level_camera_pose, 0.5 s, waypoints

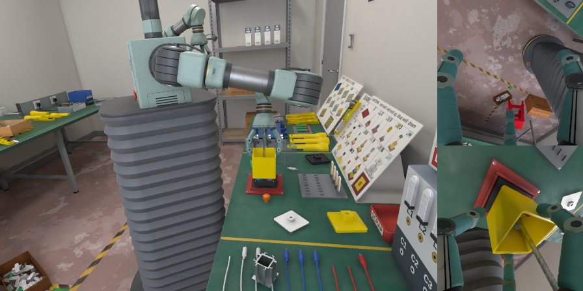R 142 409 930, -6 95 -32, -17 -33 -93, 89, tips 0 -49 147, 48 24 147, -49 25 147. L -102 100 1493, 0 100 0, 76 0 -66, 142, tips 0 82 147, 71 -41 147, -71 -41 147. Base. Camera 532, -3 37 93, 100 8 0
R536602483494595468483467407089t500500500i500500500m500500500 L474525623500600500576500434142t500500500i500500500m500500500 B500500500

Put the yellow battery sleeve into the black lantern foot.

R535604483494595468483468407075i491498500m509498500
